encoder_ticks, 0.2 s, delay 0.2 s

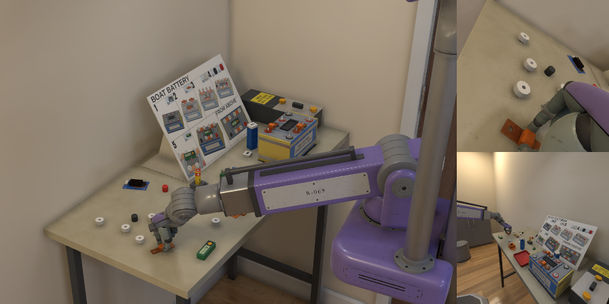R joints -22 76 56 -35 -58 69, 632 150 15, -1 0 -100, 84 -54 0, 1, tips 16 35 121, 16 66 122, 7 36 86, -8 31 77, -18 32 69. Torso joints 697. Base. Camera -220 1504 1245, 37 -78 -50, -90 -44 0
1795,2912,56,1646,1383,2838,1,16,35,121,16,66,122,7,36,86,-8,31,77,-18,32,69,697,0,0,2048

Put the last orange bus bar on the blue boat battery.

1795,2926,53,1650,1372,2829,0,17,46,117,17,54,120,7,32,79,-8,30,71,-16,30,62,697,0,0,2048
